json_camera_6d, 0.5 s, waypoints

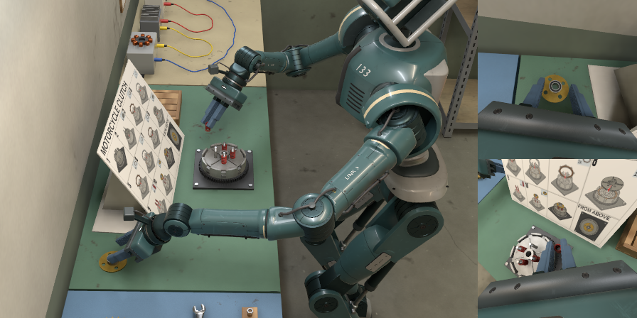R -87 -106 1889, -54 84 7, -67 -48 57, 14. L -291 218 1598, -76 39 52, 21 -61 76, 48. Base. Camera 1236, 3 -77 -63
{"right": {"position": [-0.087, -0.106, 1.889], "rotation": [-0.511, -0.259, -0.820, -0.671, -0.477, 0.568], "gripper": 0.014}, "left": {"position": [-0.291, 0.218, 1.598], "rotation": [-0.620, -0.686, -0.381, 0.211, -0.613, 0.761], "gripper": 0.048}, "base": [0.000, 0.000, 0.000]}

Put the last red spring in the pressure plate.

{"right": {"position": [-0.063, -0.064, 1.833], "rotation": [-0.492, -0.223, -0.841, -0.710, -0.456, 0.536], "gripper": 0.009}, "left": {"position": [-0.291, 0.218, 1.598], "rotation": [-0.620, -0.686, -0.381, 0.211, -0.614, 0.761], "gripper": 0.048}, "base": [0.000, 0.000, 0.000]}
